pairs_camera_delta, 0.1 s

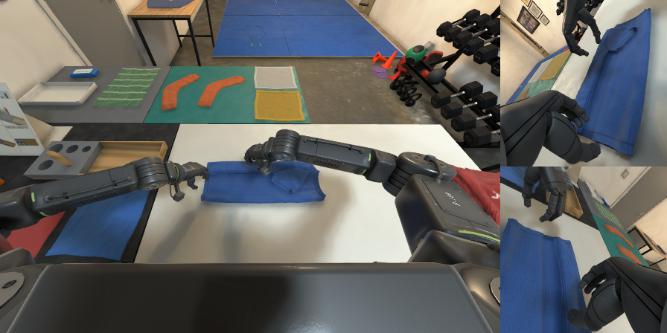R 16 -4 624, 1 55 84, -75 -55 37, 32, tips 13 17 104, 17 61 105, 3 62 105, -11 63 102, -24 65 92. L -180 58 606, 0 54 84, -63 65 -42, 33, tips 13 -16 105, 18 -62 106, 3 -62 105, -11 -63 102, -23 -64 92. Base. Head 0 57. Camera 621, 0 -55 -84

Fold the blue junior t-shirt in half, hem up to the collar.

R: position x=-38 y=-12 z=+10 rotation rx=+0.4 ry=-5.9 rz=-8.1 grip=+1 thumb thumb_x=+0 thumb_y=+0 thumb_z=+0 index index_x=+0 index_y=+0 index_z=+0 middle middle_x=+0 middle_y=+0 middle_z=+0 ring ring_x=+0 ring_y=+0 ring_z=+0 little little_x=+0 little_y=+1 little_z=+0 | L: position x=-1 y=+6 z=-2 rotation rx=-0.1 ry=+3.6 rz=+5.4 grip=-1 thumb thumb_x=+0 thumb_y=+0 thumb_z=+0 index index_x=+0 index_y=-1 index_z=+0 middle middle_x=+0 middle_y=-1 middle_z=+0 ring ring_x=+0 ring_y=+0 ring_z=+0 little little_x=+0 little_y=+0 little_z=+0 | base forward=+0 left=+0 turn_left=+0.0
